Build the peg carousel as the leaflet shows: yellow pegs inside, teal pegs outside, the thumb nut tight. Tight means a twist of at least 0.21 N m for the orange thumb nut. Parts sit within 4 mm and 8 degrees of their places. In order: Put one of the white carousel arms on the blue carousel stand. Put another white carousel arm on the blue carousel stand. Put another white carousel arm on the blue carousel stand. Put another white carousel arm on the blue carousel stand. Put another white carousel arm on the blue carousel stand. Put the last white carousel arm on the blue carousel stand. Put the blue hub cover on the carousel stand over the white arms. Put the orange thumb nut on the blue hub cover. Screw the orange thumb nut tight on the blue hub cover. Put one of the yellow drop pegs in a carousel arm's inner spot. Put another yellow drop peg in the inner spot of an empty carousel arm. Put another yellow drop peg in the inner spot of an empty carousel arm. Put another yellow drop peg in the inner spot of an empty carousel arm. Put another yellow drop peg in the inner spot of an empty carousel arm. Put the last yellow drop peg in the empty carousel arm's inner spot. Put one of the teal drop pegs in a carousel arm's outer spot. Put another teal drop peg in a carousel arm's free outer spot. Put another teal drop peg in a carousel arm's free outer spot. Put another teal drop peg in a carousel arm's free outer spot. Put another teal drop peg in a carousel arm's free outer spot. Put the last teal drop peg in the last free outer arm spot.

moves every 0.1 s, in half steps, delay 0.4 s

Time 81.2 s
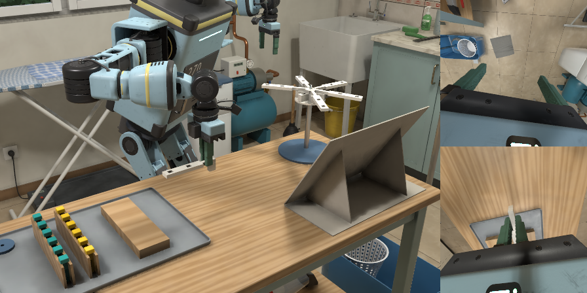C525 R497647548500600499558499418009e417594544 L552636790500600500458500591110e483594821

R573458595
R573456595
R572458593
R573456595e611462525
R573456595e609458535
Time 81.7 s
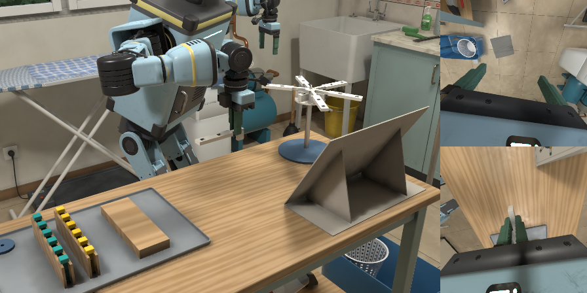C525 R514637571500600499558500419009e443587541 L552636790499600500458499591110e483594821

R573458595502498499500
R573460595
R573462595
R574466597
R574474598e593474579
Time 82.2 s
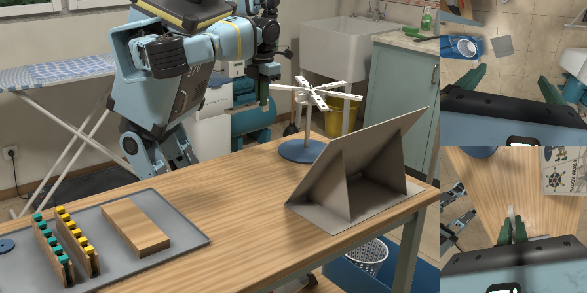C525 R534625597500600499559500419009e473577549 L552636790499600500458499591110e483594821

R576482598e584476584
R576492598
R573502595
R557524575
R542540551
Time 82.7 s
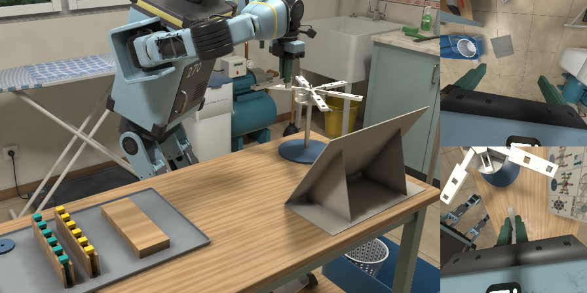C525 R554617623499600500559500419009e499571569 L552637790499600500458499591110e483594821

R522544524
R507536506
R500522500
R499508498
hold
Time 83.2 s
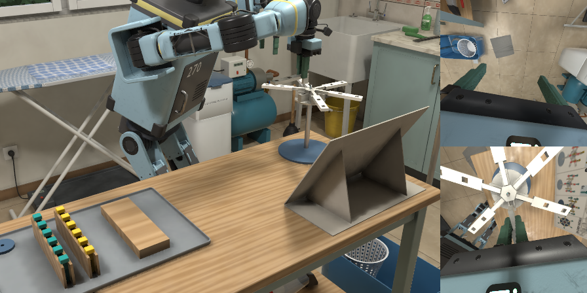C525 R567624641500600499559500419009e512574586 L552637790499600500458499591110e483594821

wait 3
R500500500
hold
hold
R497502499
R496506499
R497510499
R500514500
R501514502
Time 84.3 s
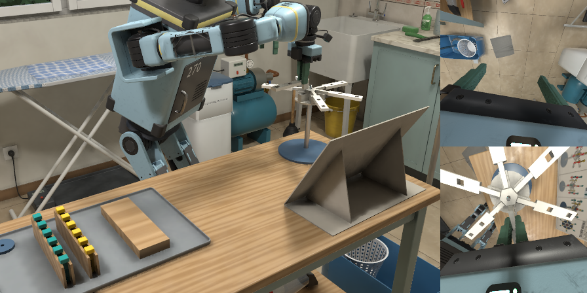C525 R567627640500600500559499419009e512575585 L552636790499600500458500591110e483594821

R501514502
R503512501
R503512501
hold
hold
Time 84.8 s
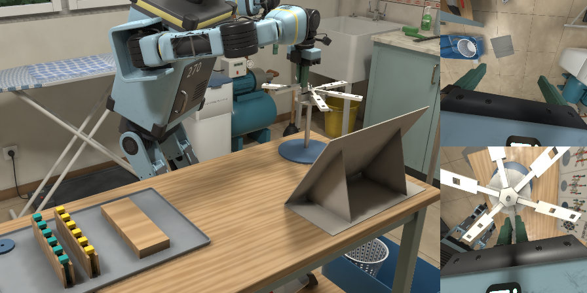C525 R567630640500600500559500419009e513577585 L552636790499600500458499591110e483594821

hold
R501504502
R501506502
hold
R503502501
hold
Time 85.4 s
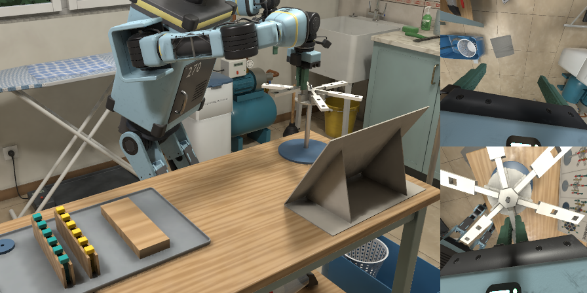C525 R567632640500600499559499419009e513578585 L552636790499600500458499591110e483594821

hold
R503506501
R503510501
R501516502
R501516502
R502512499
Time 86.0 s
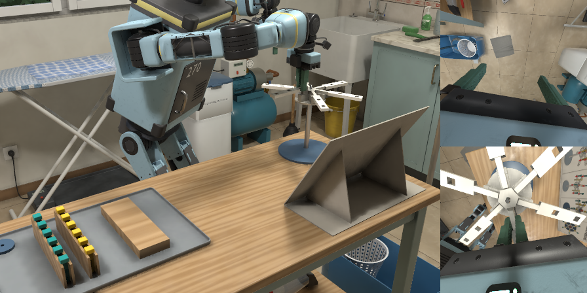C525 R567633640500600499559499419009e513578585 L552636790499600500458500591110e483594821

R502506499500500500514
R503504501500500500510
hold
hold
hold
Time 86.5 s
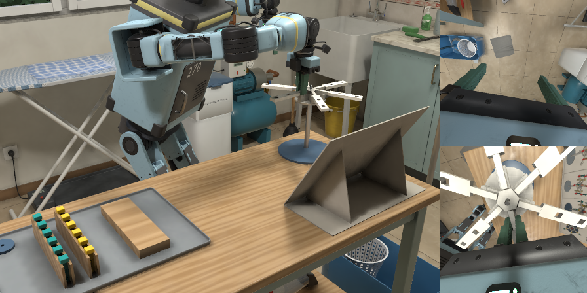C525 R567636640500600500559500419010e513580584 L552636790499600500458499591110e483594821

hold
R497474497
R490450489500500500505
R464446464500502500500
R436460436501504502500e444472429
R418474415502504499500
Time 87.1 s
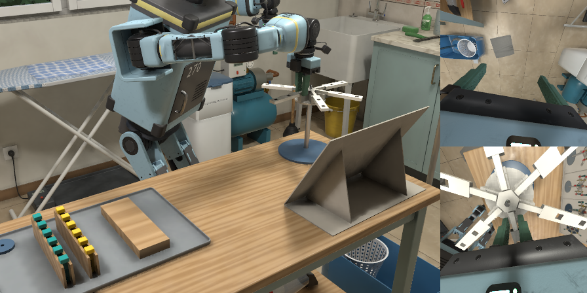C525 R567632640500600499559499419019e513579584 L552637790499600500458499591110e483594821

R409486408500506500500
R406496407501506502500
R409500408501506502504
R406502407498506501500
R405500405498508501504e382510435
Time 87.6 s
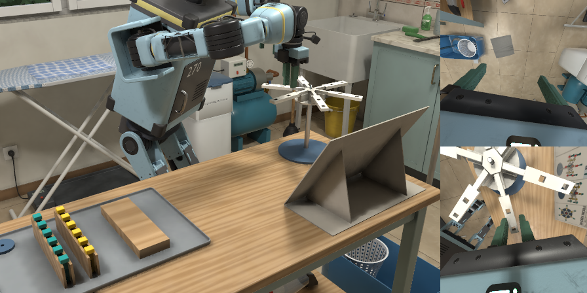C525 R547624621501600500556500417024e497574566 L552636790499600500458500591110e483594821

R405500405501508502500e373510444
R405502405501508502503
R404502405499508503500
R402506408499508503503
R400510413498510501500
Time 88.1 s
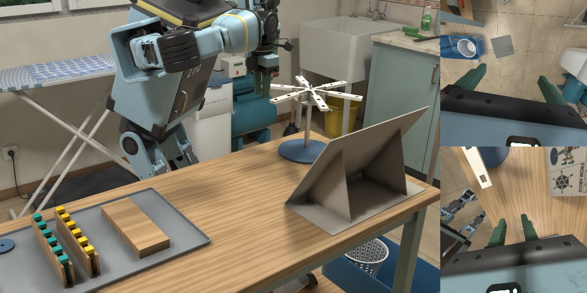C525 R523624596501600500550500413035e467577547 L552636790499600500458500591110e483594821

R395514417498510501504
R393520424501510502500 L500500500
R391526429501510502504
R389530434499510503500
R386534439499508503504e370546558
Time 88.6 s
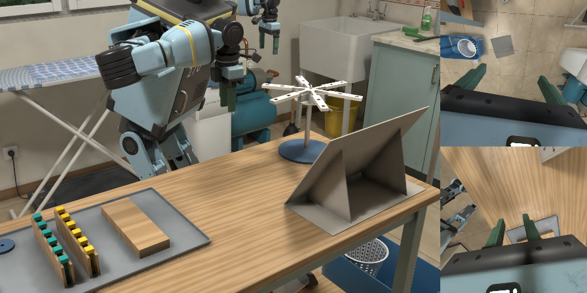C525 R499626574501600500543499410042e430586542 L552637790499600500458500591110e483594821

R386536444498508501500e381550569
R386536446498510501503e387538582
R386536446498510501500e398508588
R384538445499510503504e412492590
R385536442499510503500
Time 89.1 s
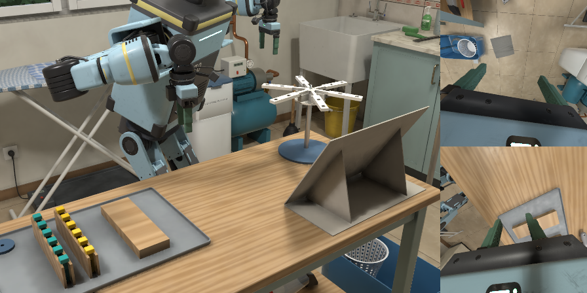C525 R466635556501600500535500406053e394599556 L552636790500600500458500591110e483594821

R386536444498510501504
R386536446500508500500
R386536446500508500503e465508562
R386536446498508501500e474512552
R386536446498508501503e484510538
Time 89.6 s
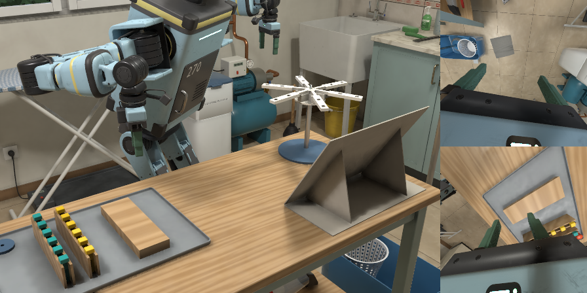C525 R439645542500600500527500404061e371599579 L552637790499600500458500591110e483594821

R386536444499508503500e490508525
R388536445501508502503e494504513
R388538445500508500500e499506503
R388538445498508501500e503510497
R388538445498508501500e509514484
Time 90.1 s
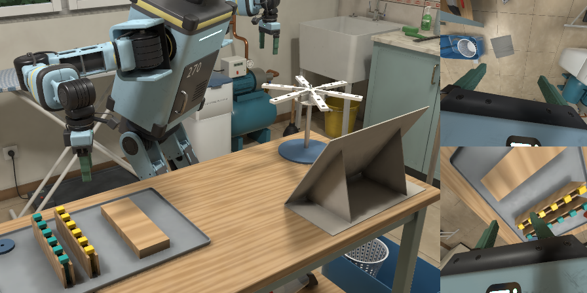C525 R408654527500600500520500402067e365602592 L552637790499600500458500591110e483594821

R392540444498506501504e515512467
R395550445499506503500e522516460
R406562452499506503500
R429572462
R456576473498502501500
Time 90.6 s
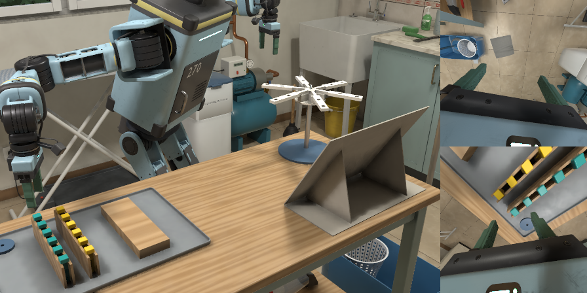C525 R377665513501600500513500401074e366604589 L552636790499600500458500591110e483594821

R481562483
R497542492500502500505
R503522497
hold
R503502497498500501497
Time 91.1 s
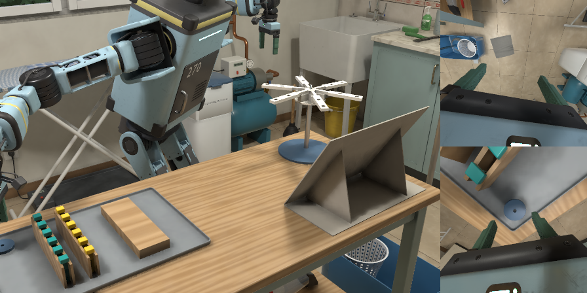C525 R360683504500600500509500400074e373611579 L552636790499600500458500591110e483594821

hold
hold
R500500500
hold
hold
